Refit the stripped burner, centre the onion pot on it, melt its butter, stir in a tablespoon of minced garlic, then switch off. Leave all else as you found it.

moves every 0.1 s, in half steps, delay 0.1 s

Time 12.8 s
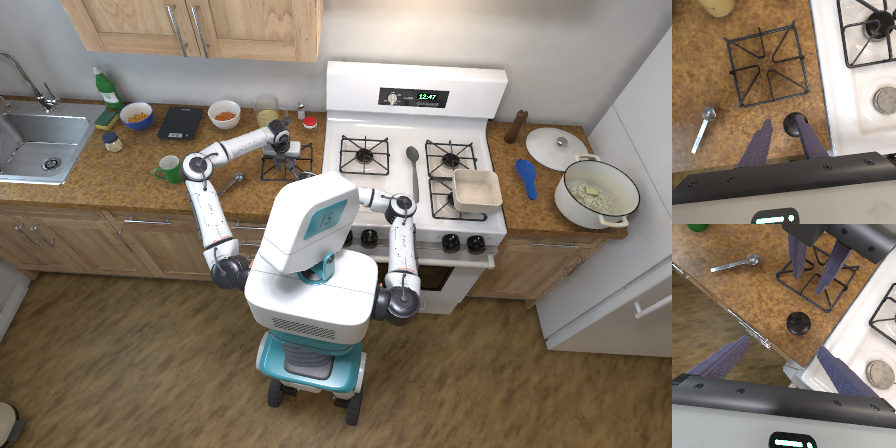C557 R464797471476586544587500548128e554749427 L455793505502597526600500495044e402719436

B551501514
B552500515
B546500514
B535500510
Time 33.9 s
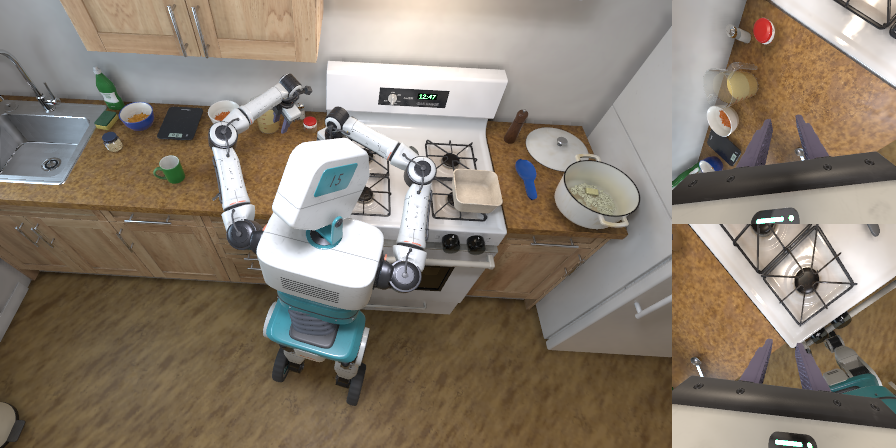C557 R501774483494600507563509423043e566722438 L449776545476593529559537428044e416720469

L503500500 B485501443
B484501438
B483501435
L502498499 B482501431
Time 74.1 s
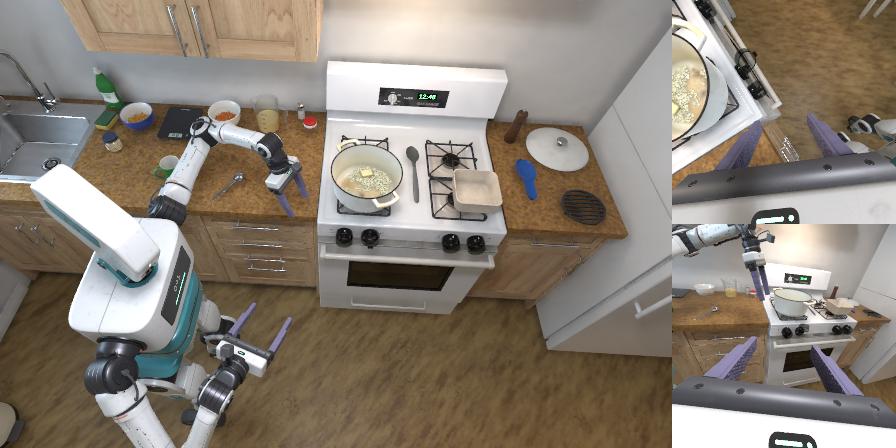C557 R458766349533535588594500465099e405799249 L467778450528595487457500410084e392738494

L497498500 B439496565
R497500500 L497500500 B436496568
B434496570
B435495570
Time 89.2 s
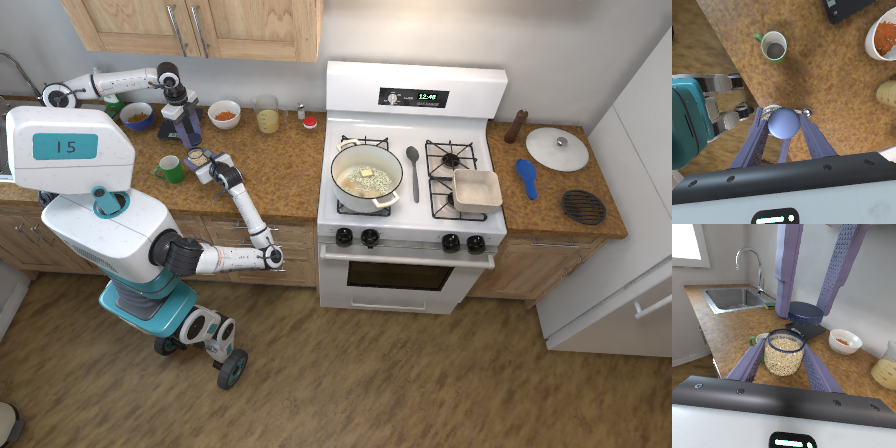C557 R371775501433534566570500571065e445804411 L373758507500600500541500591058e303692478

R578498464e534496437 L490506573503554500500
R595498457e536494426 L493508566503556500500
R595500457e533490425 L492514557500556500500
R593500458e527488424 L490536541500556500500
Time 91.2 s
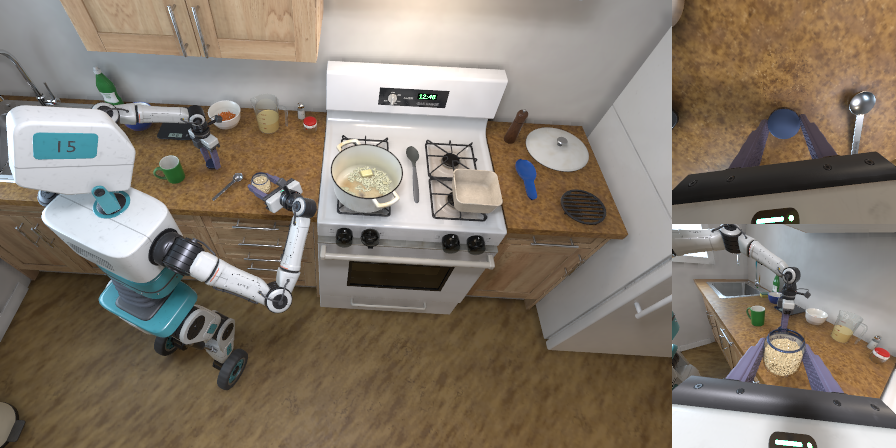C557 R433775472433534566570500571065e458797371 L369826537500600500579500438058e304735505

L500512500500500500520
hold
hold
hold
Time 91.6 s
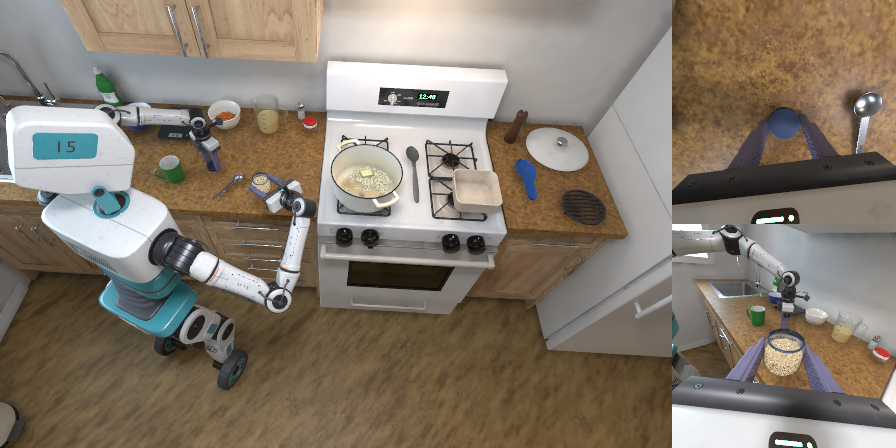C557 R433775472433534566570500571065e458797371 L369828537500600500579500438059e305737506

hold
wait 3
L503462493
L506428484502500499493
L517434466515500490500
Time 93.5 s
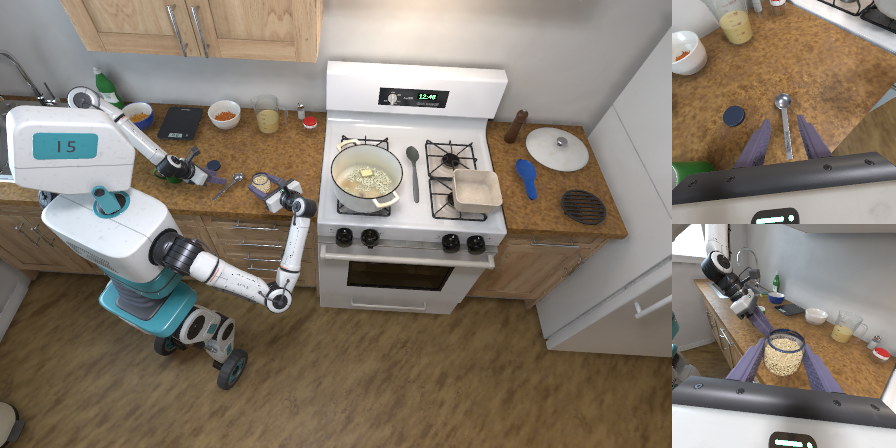C557 R433775472433534566570500571065e458797371 L387808503538579549579500438050e308706490

L500524503508500494500
L500550503515502487484
L500558500517502486500e538558522
L500554500515502487500e537558518
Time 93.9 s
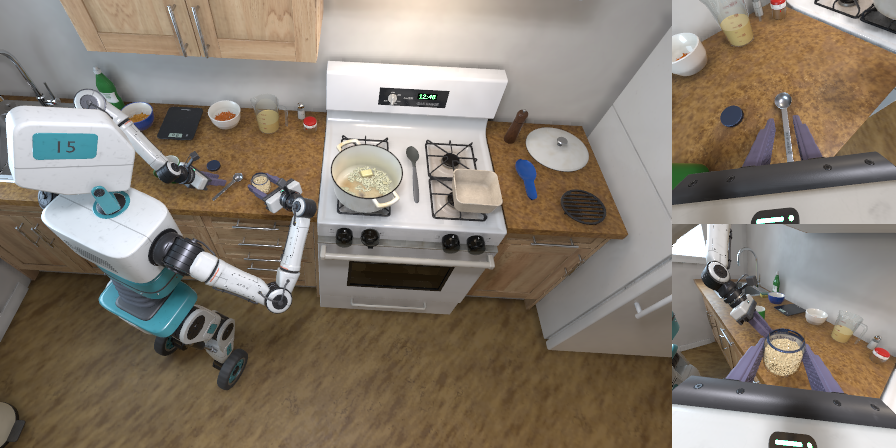C557 R433775472433534566570500571065e458797371 L387814503542574553578500438034e311711493

L500546500510502493500e529550514
L502538499e520538511
L500526500e512522506
L498512501
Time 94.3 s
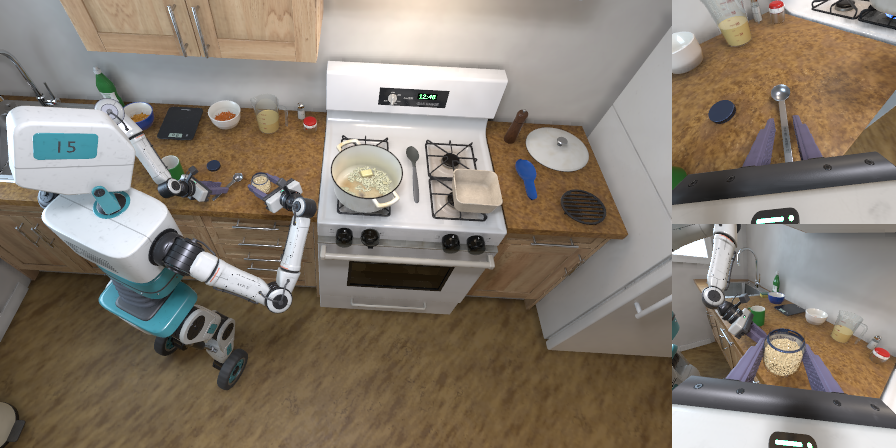C557 R433775472433534566570500571065e458797371 L387823503547567557577500437034e318722496

L500504500
hold
hold
L499500498500500500466
hold
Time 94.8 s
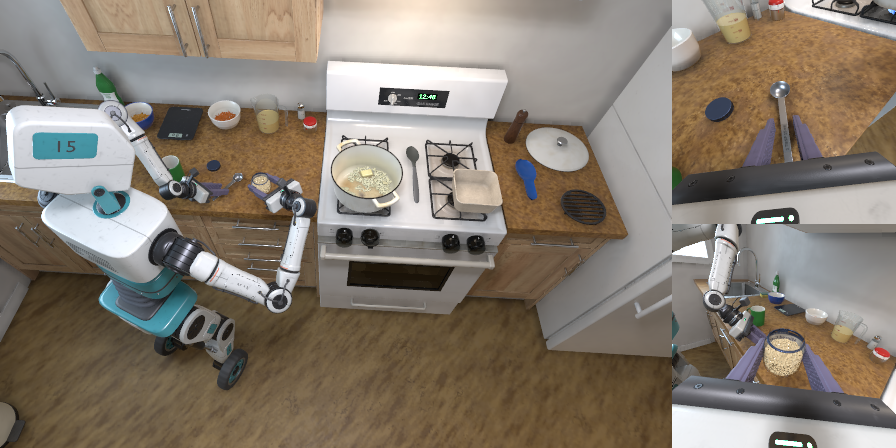C557 R433775472433534566570500571065e458797371 L387826503547567558578500437034e318724496

L500500500
hold
hold
hold
hold
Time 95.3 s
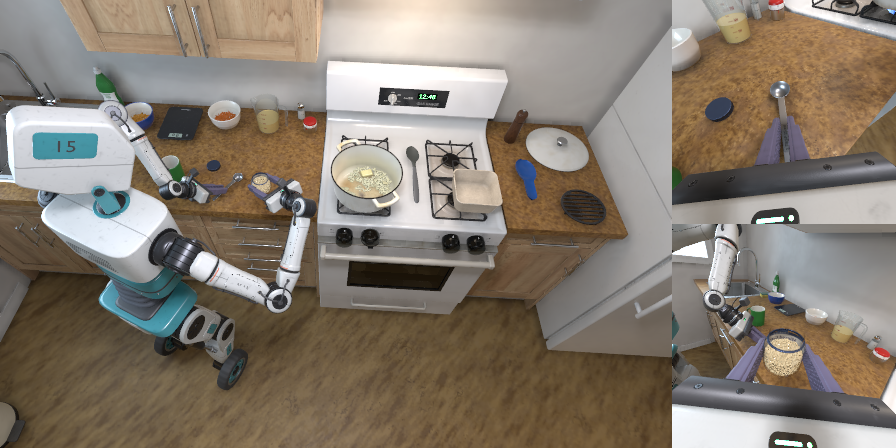C557 R433775472433534566570500571065e458797371 L387826503547567558578500437013e318724496

hold
L500454500e480460489
L499406498e459422477
L495390496e448412471
R494498502502500499500 L488394494e441418466
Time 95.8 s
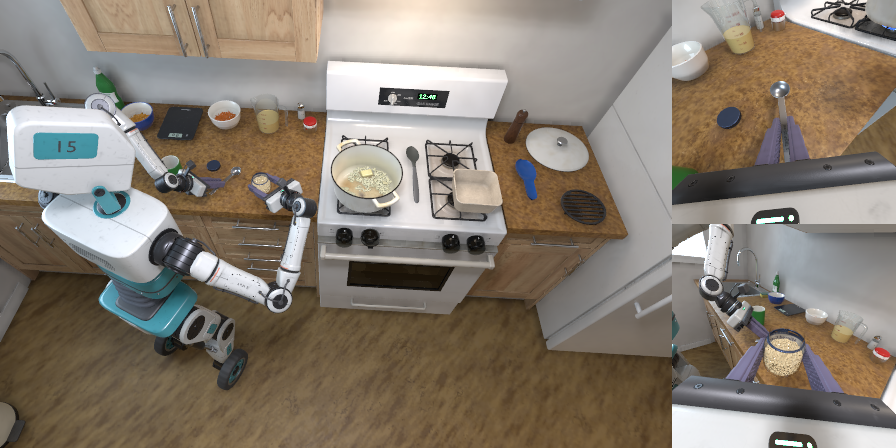C557 R433775472433534566570500571065e458797371 L387813503547567557577500437013e314715494

R472496522510500490500 L476400487495502503500e429420459
R447494540519500482500 L464406481491502509500e416424454
R435492546523500477500 L454410476486502512500e408436453
R434492549524500478500 L448414468485504513500e400452456
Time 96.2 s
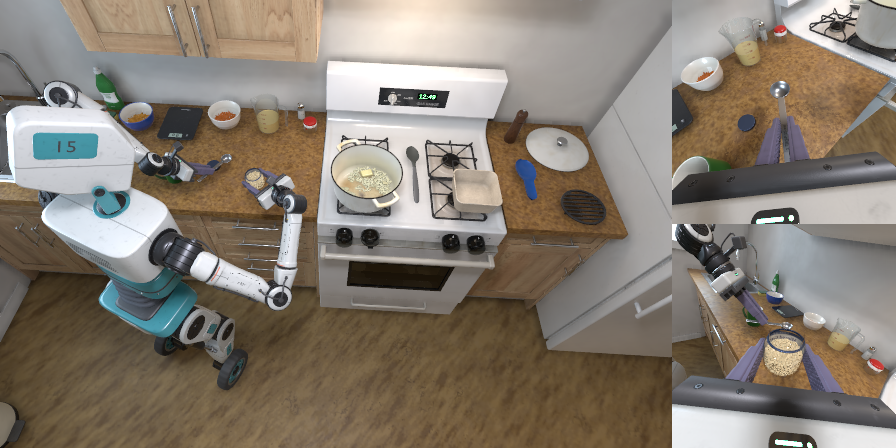C557 R426775478436534569569486571065e457799373 L380791500544572554577501436013e298697485

R435490551524500478500 L446416465483504514500
R434492549525500477500 L441420466483504514500
R434490549525500477500 L441420466484504516500
R436490548524500478500 L441420466484504516500e429520504
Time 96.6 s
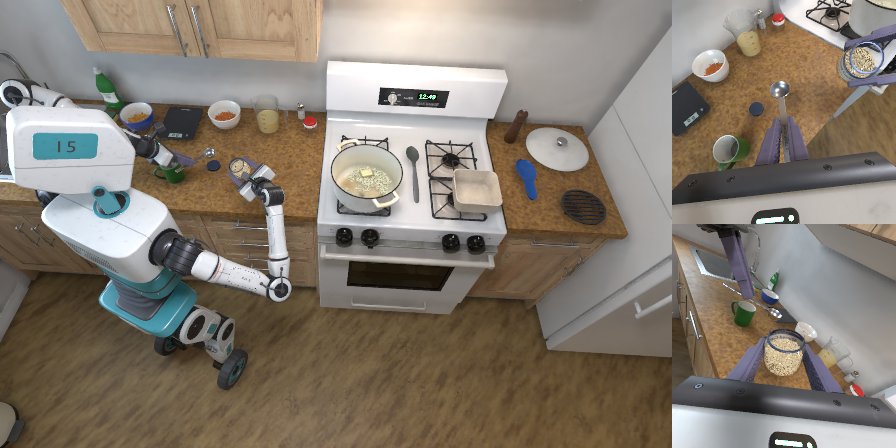C557 R411773489442532575565462566065e456801381 L368772492538582543574500433013e275690478

R436490548524500478500 L440420467484504516500e441524507
R434492549523500477500 L439422470483504514500e457524508
R433490547523500477500 L444424473484504516500e474518511
R433490547525500477500e467518560 L454434481484502516500
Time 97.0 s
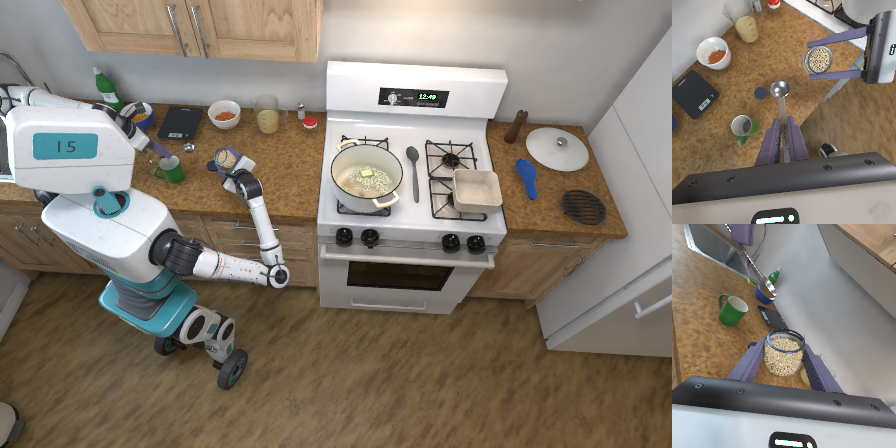C557 R397771500447528580556440557065e453803393 L355754484531590532572500430013e261695478

R436490548525500477500e461518559 L474462491488500511500
R436490548524500478500e461514559 L494492502
R434490549524500478500e460510558 L515516521
R438492544522500479500e458508552 L529528534
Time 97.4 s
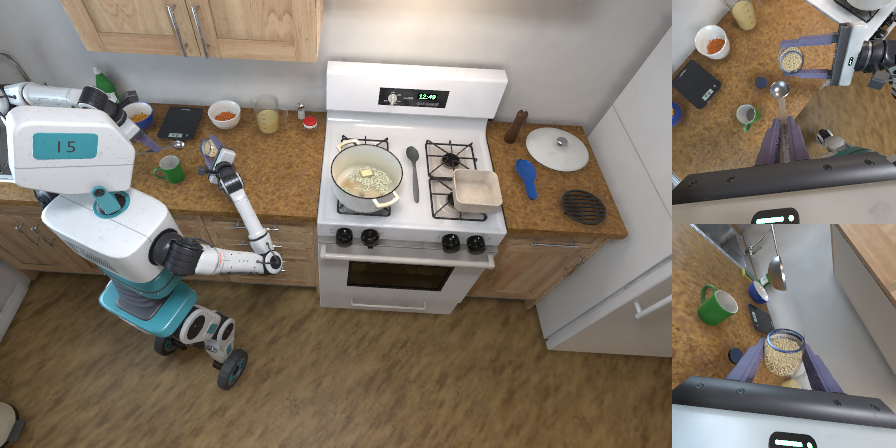C557 R382769511452521585544422545065e445807406 L351747483525593525571500430013e260696478

R462494527512500486500 L523520525
R489496508 L509506509
R500498500502500499500
hold
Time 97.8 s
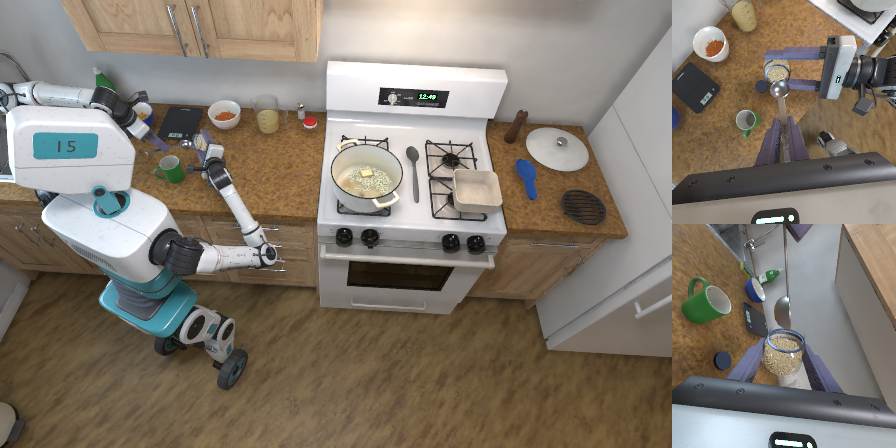C557 R375768516453519586537415538065e440807414 L355751487525593525571500430013e264696481

hold
hold
hold
hold
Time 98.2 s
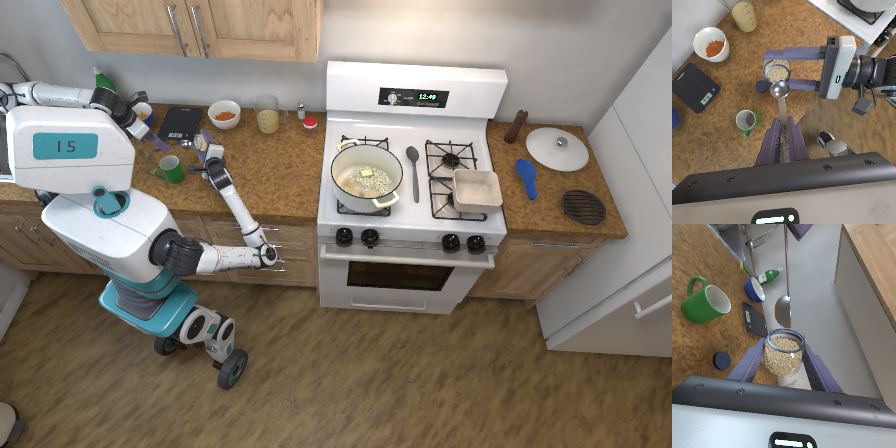C557 R376768516453518587537415538065e439808414 L355751487525593525571500430013e264696481

L509506509
L517512517
R500500500 L521516522
L521516522
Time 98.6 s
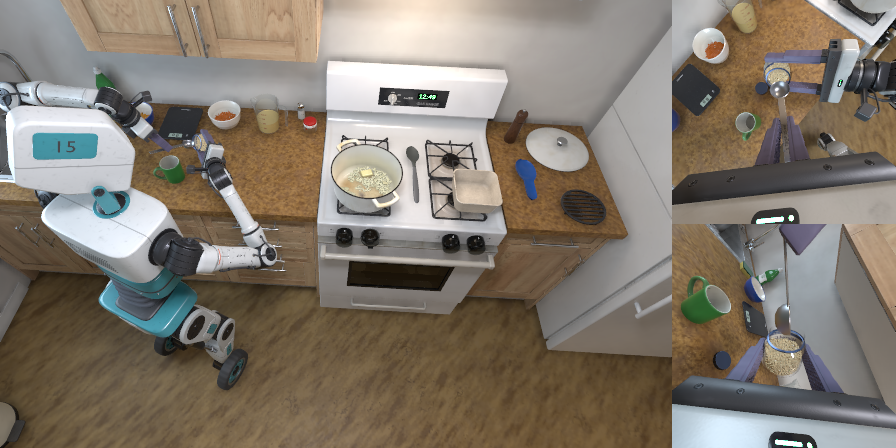C557 R376768516454518587537415538065e439808414 L357753490525594525571500430013e265697482

L519516521
L518516519
L516512516
L510508510
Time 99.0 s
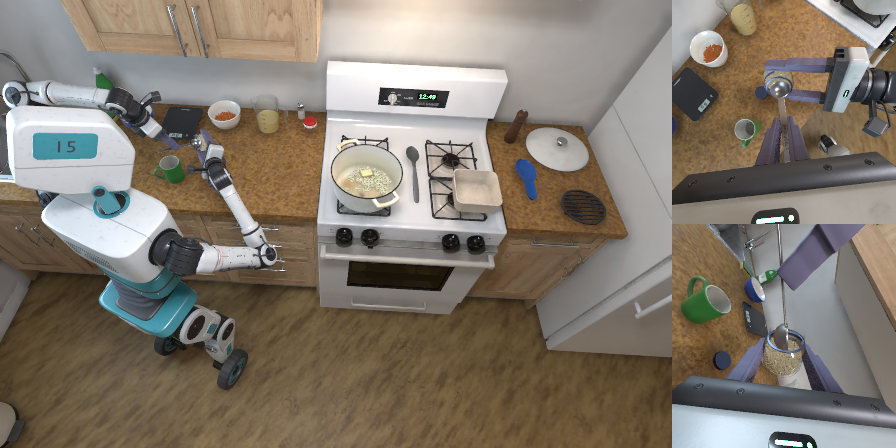C557 R376768516453518587537415538065e439808414 L361756494525594525571500430013e269698485

L506504505
L506504505
L507506507
L507508507
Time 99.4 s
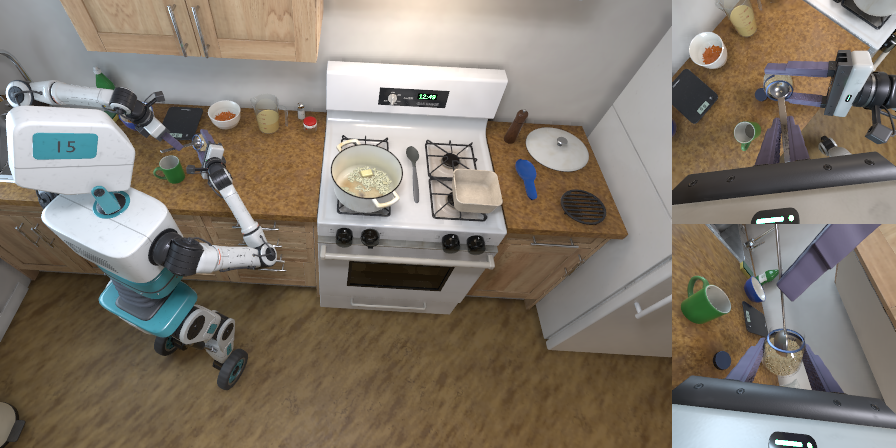C557 R376768516454518587537415538065e439808414 L363757496525593525571500430013e271698486

L507508507
L506506505
R499498498498498504500 L503502505498500504500
R498498497495498506500 L502496503495500506500
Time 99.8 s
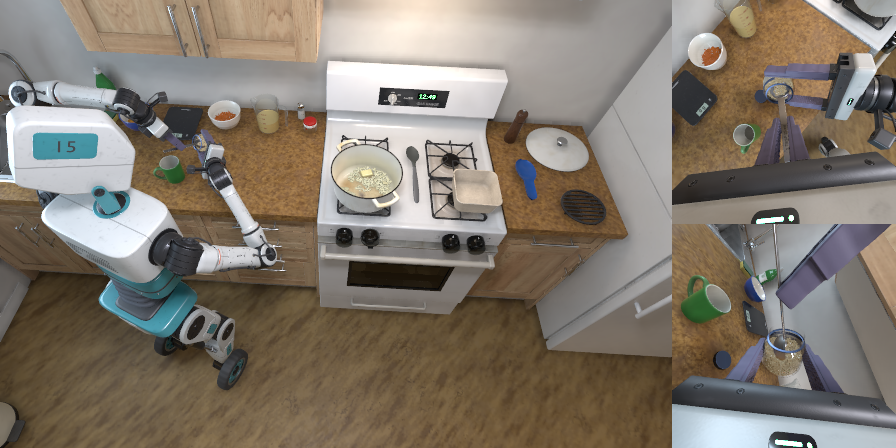C557 R376768516453519587537415538065e439808414 L364759497525594525571500430013e272699486

R498498497491500509500 L501492502491500509500
R498498497489500513500 L500488500490500510500
R499498498488500514500 L500484500490500510500
R499500498486500512500 L500484500490500510500
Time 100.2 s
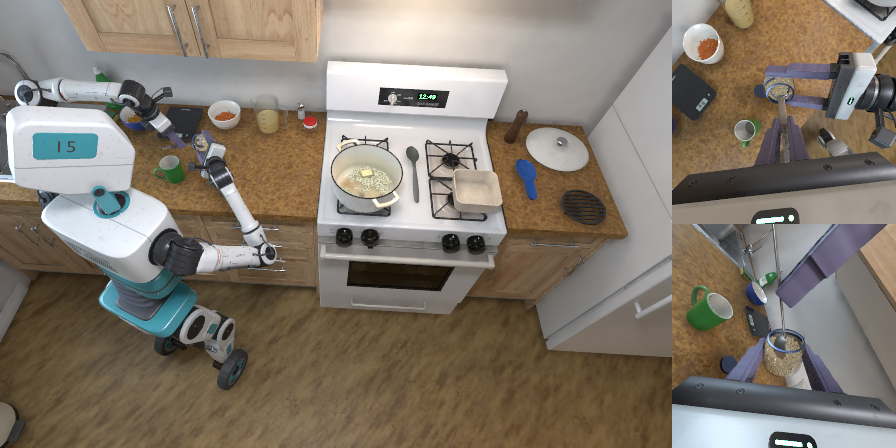C557 R376768516452521585542420543065e439807415 L364757497519596520571500430013e277698487

R499500498486500512500 L501484502489500513500
R499500498489500513500 L501482502489500513500
R500502500489500513500 L503482500490500510500
R500504500488500511500 L502482499491500509500
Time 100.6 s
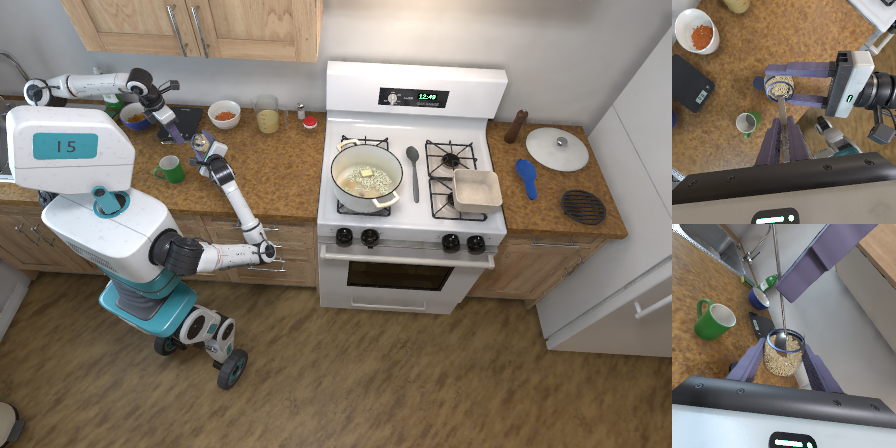C557 R375768515449524583550431551065e438807417 L365752497510599510571500430013e283698487

R499500498491500509500 L498484497
R499498498495500506500 L491486491502500499500
R499500498495500503500 L487486489504500495500
R500500500495500503500 L489488491505500494500
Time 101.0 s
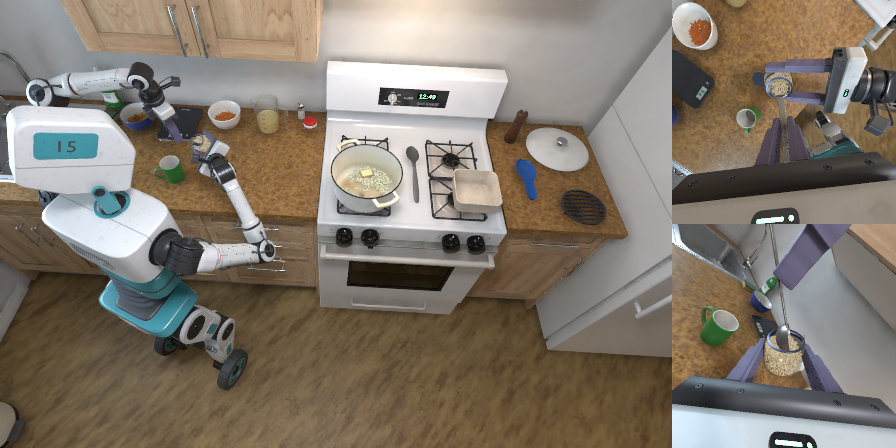C557 R375769515448526581554437555065e438807418 L364749497507599508571501430013e286697487

R500500500496500505500 L491488491505500494500
R500500500496500505500 L493486490505500497500e481488487
L490486490505500497500
R500500500497502502500 L491486491505500497500
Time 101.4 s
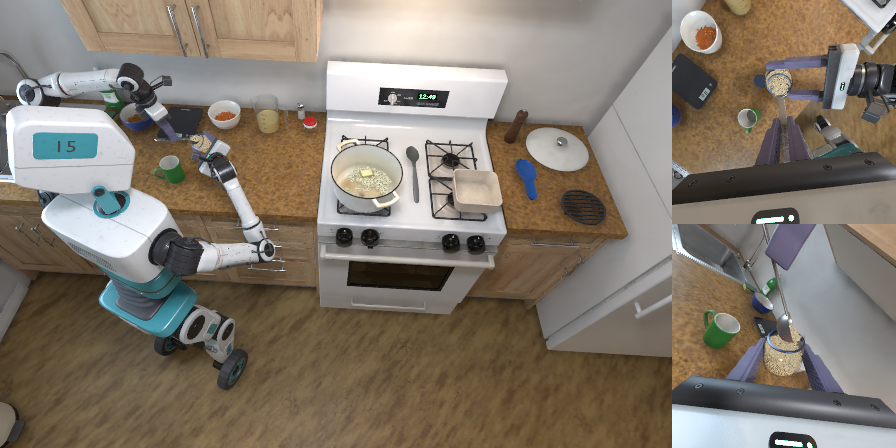C557 R375769515447527580556441558065e438806418 L362746494511599512571500430013e281696485

hold
hold
hold
hold
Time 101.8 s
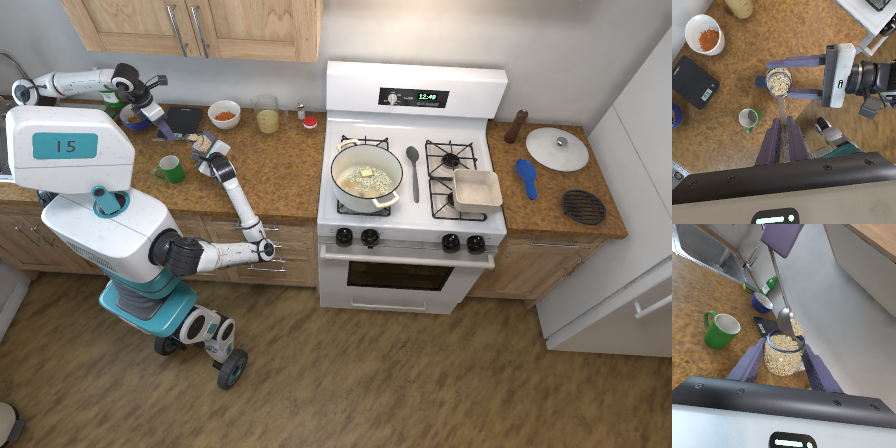C557 R375769515447528580557442558065e437806419 L361745493513598514571501430013e279695484

hold
R499500498497498502500 L491502491512500486500
R499500498495498506500 L486504483524500475500
R498498497495500506500 L481502479528500473500
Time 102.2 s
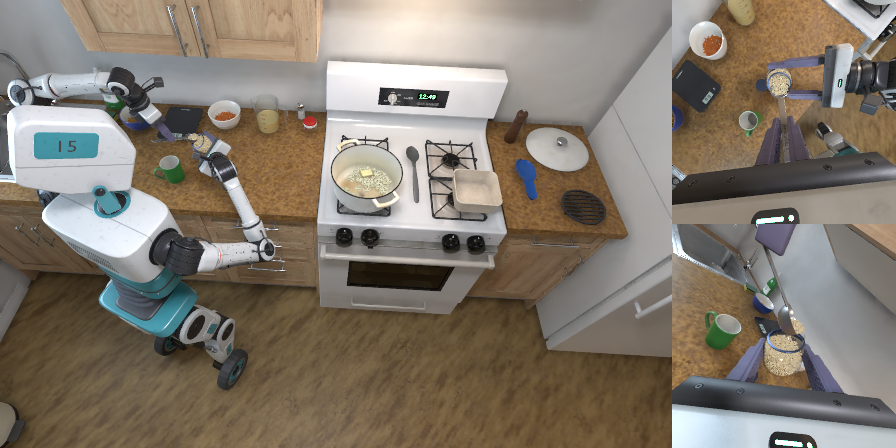C557 R375769515446528579558443559065e437806419 L360745493516597517571501430013e275695483

R499498498496502505500 L484500484528500473500
R501498502496500505500 L489502488528500473500
R505500497495500506500 L489502488524502475500e448524495
R531502475491500509500 L494500492514502485500e470522506
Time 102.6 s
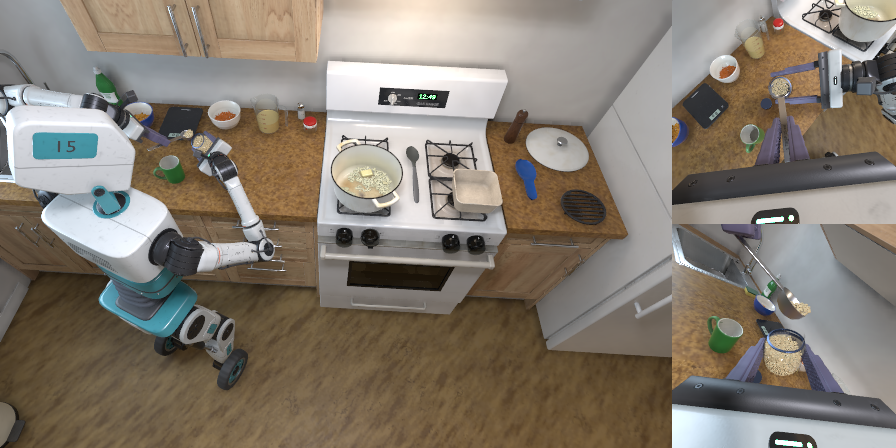C557 R375769515445529578560448561065e437806419 L357746489536585538571501430013e259696479

R562506456488500511500 L502506499
R578508447486500512500e534504441 L521538509502498499500
R577508446485500513500e530504439 L538570519505496497500
R574508445485500513500e529502438 L543584523507496495500
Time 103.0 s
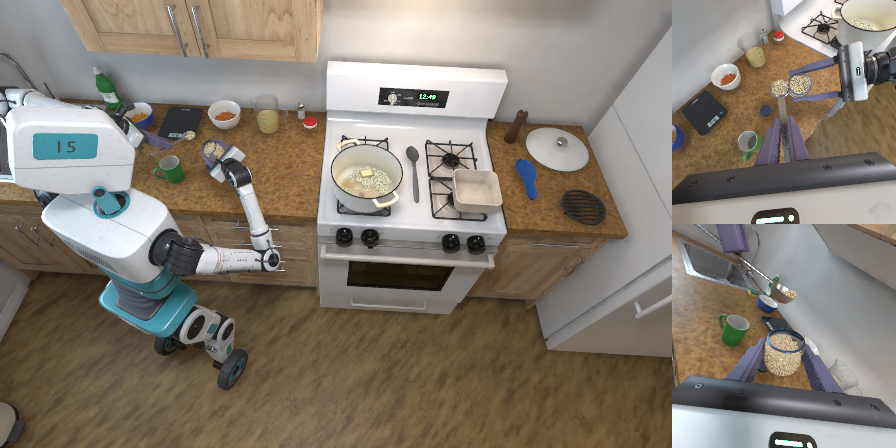C557 R388770505442531576564460565065e443807410 L359751490542579544572500430013e257699480

R575508447486500515500 L545584522505496494500
R575508447488500514500 L546584519505496494500
R575508447486500512500 L547586521507496493500
R575508447485500513500 L545586522508496494500
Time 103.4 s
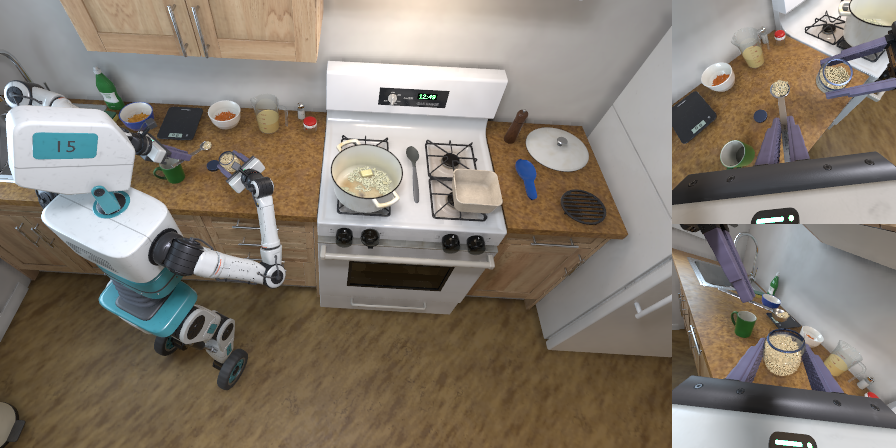C557 R403772495439532573568473568065e449807396 L368768494544576548574500432013e269699486

R575508447486500515500e514494451 L545584522507496495500
R577506446486500515500e510496456 L545584522505496494500e586530527
R577506446486500512500e511490460 L542586522507496493500e586540527
R575508447486500512500 L541586520507496493500e584552529
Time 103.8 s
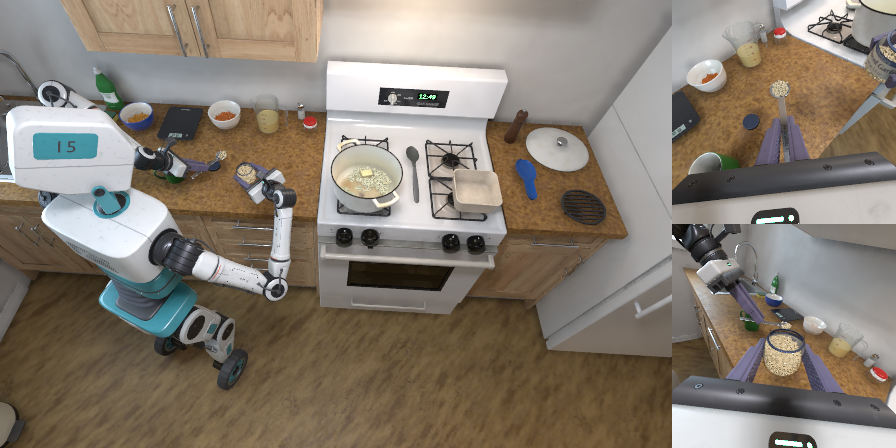C557 R421774481436533569570489571065e452805385 L379789499546571554576500435013e288704492

R570508450486500512500 L536586519507496495500e579562528
R542504470491498509500 L526584516505496497500e563564524
R513502491 L517582510e548562520
R500500500 L508580504e539560517
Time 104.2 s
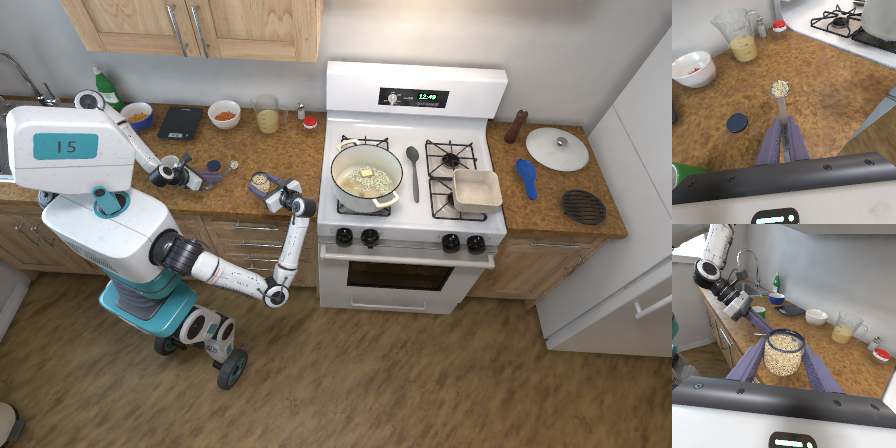C557 R433775473433534566570500572065e454803378 L386809503547567558578500437013e305716498

L501576502e530558515
L499562498e523546511
L499542498
L498522501
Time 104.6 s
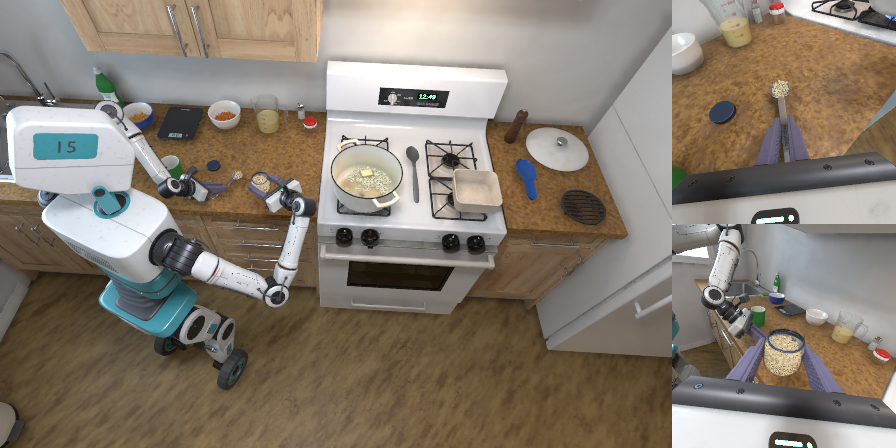C557 R433775473433534566570500572065e454803378 L387824503547567558578500437013e312729501

L500508503500500500523
L500502500
hold
hold
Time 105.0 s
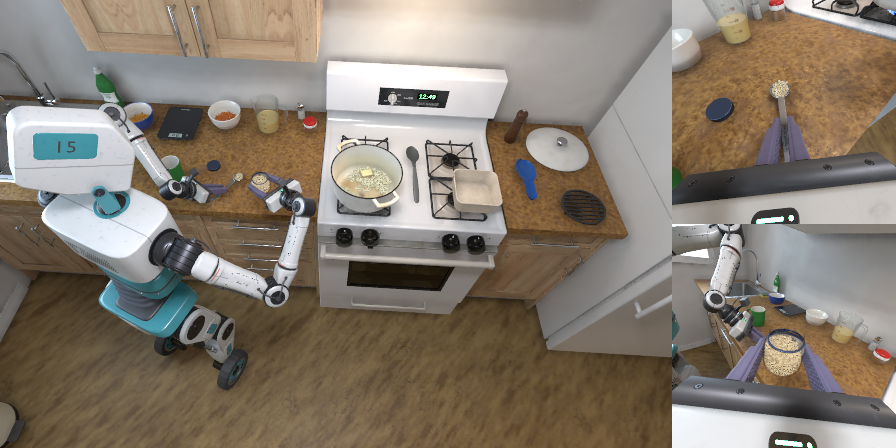C557 R433775473433534566570500572065e454803378 L387826503547567558578500437013e313731502

hold
hold
hold
hold
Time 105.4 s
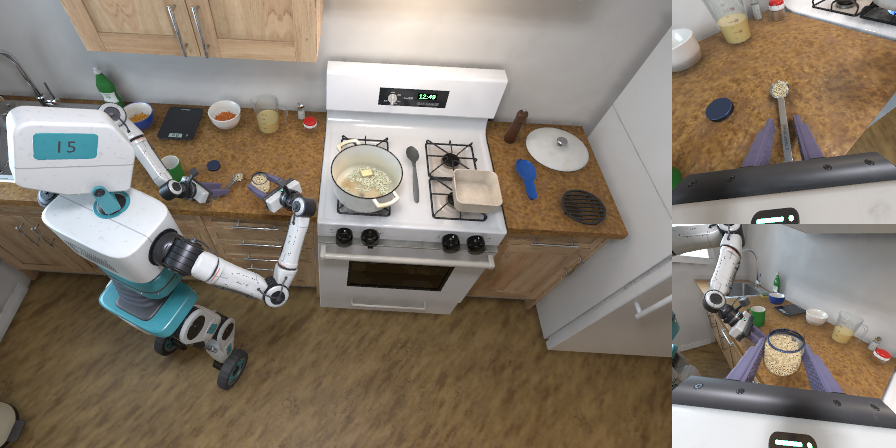C557 R433775473433534566570500572065e454803378 L387826503547567558578500437036e313731502

hold
hold
hold
hold
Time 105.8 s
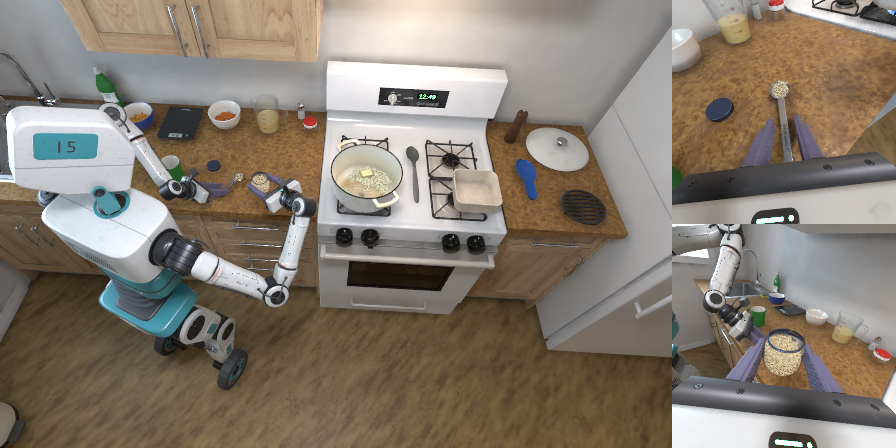C557 R433775473433534566570500572065e454803378 L387826503547567558578500437036e313731502

hold
hold
hold
hold
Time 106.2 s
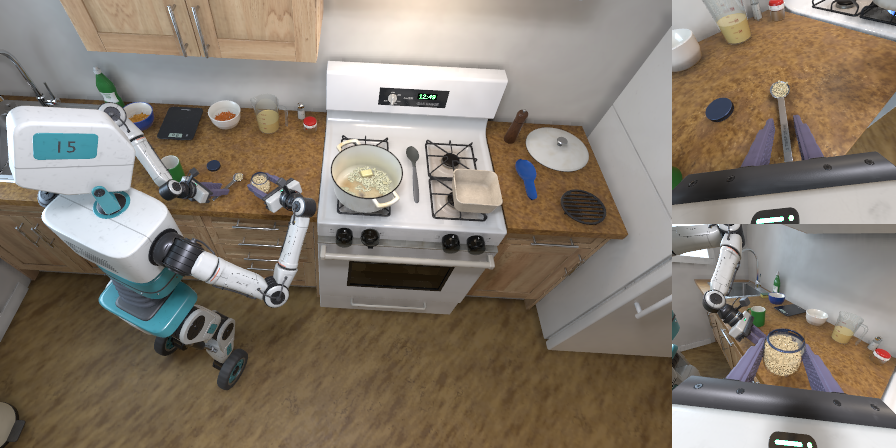C557 R433775473433534566570500572065e454803378 L387826503547567558578500437036e313731502

hold
L498458504
L494422512497500502510e459430490
L482434533483500514500
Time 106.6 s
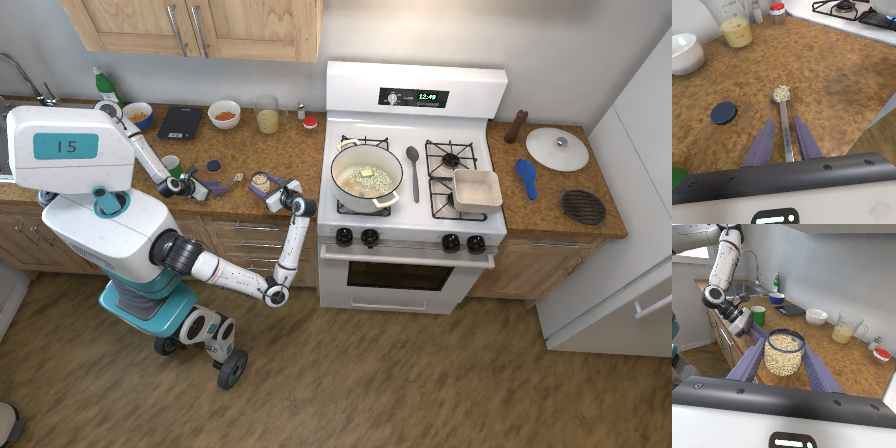C557 R433775473433534566570500572065e454803378 L387822504547567558578500437036e311729501

L471466552470500526522
L467486565462498529500
L465494569460498531511
L463494573459498532500
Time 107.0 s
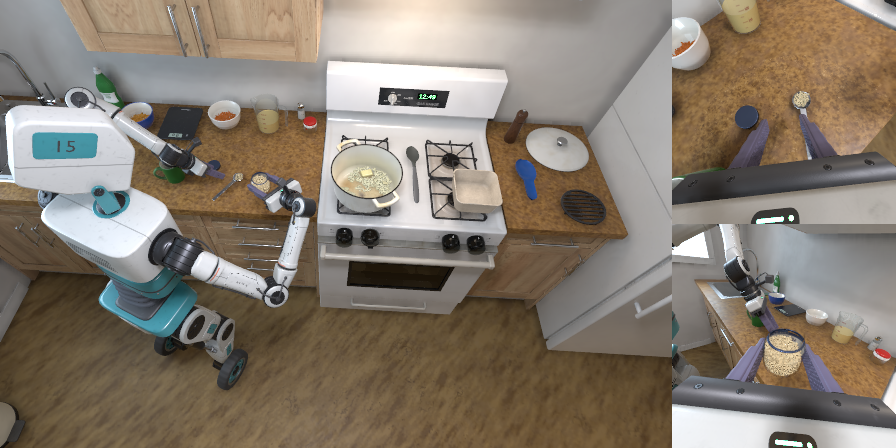C557 R433775473433534566570500572065e454803378 L380812516531586541578501438067e297715499

L460496572457500533511
L460498565459500532500
L464498557464500528500
L472494547470500524500
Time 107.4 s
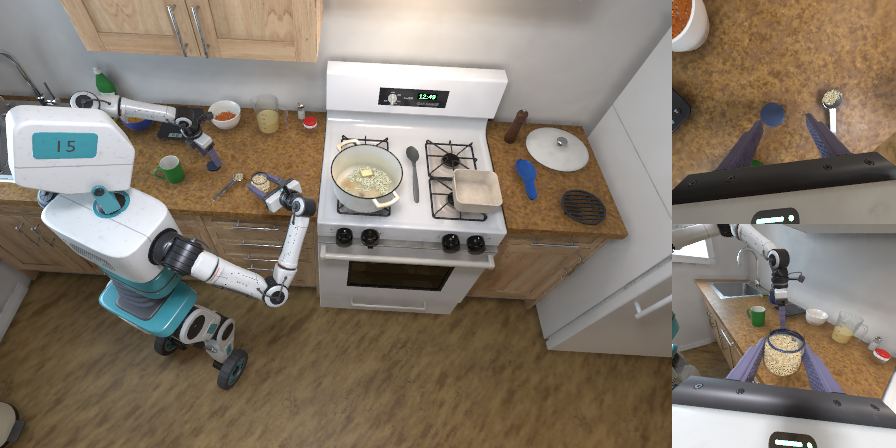C557 R433775473433534566570500572065e454803378 L372811532508599511579500439080e296722503

L484496529482500513500
hold
hold
L500498500503500500500
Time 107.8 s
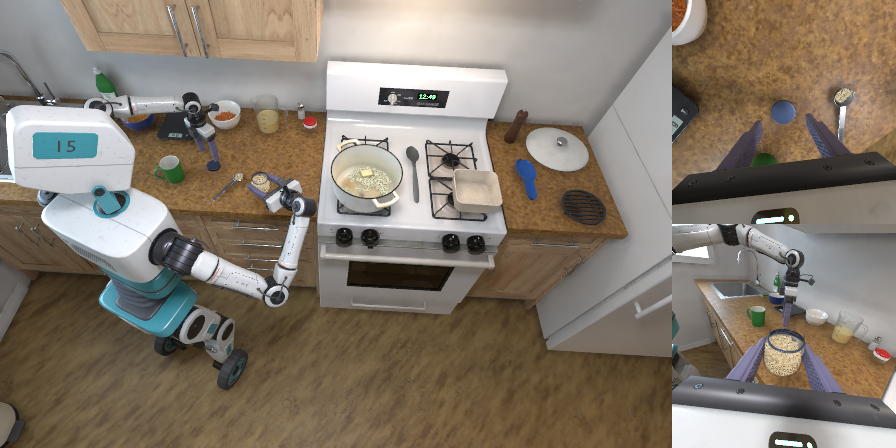C557 R433775473433534566570500572065e454803378 L369811537500600499579499438080e303729504

hold
L501500502500500500493
L508500484508500494500
L524500454523500484500
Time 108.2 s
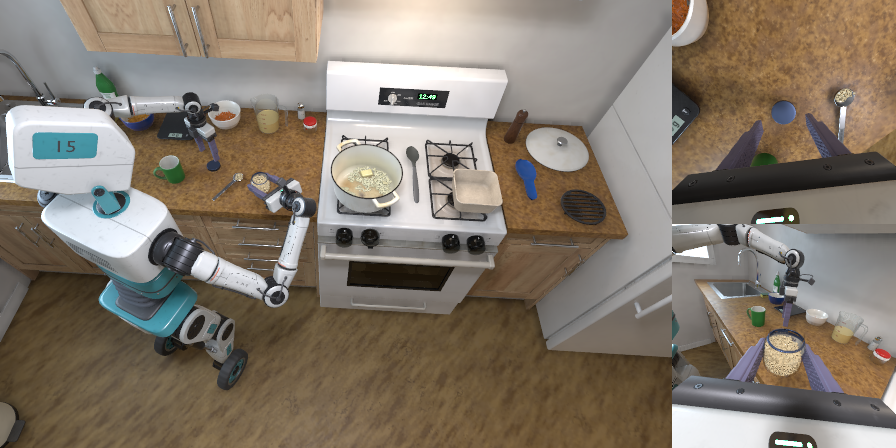C557 R433775473433534566570500572065e454803378 L369811536501600501579500438079e303729504

L534496434531500478492
L537494425533502474500
L539494423532502472493
L538494422532502472500
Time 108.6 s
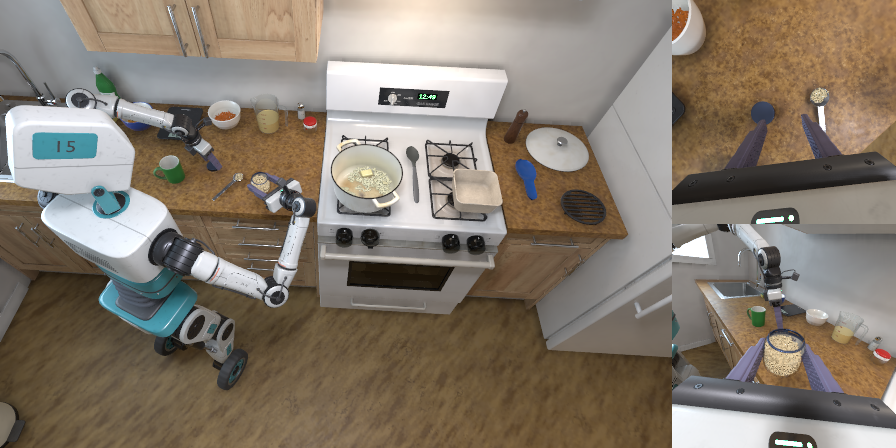C557 R433775473433534566570500572065e454803378 L377810522518595524578501438058e296718501

L537494420533502474492
L538494419531500475500
L531494436524500478500
L517496468511500487500
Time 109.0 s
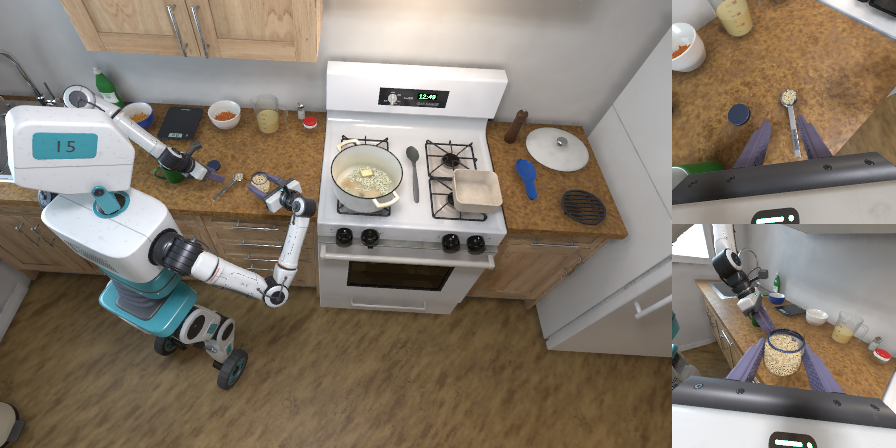C557 R433775473433534566570500572065e454803378 L385809504536582545577501437050e304706492

L504498492502500496500
L500500500
hold
L500512503505500497491
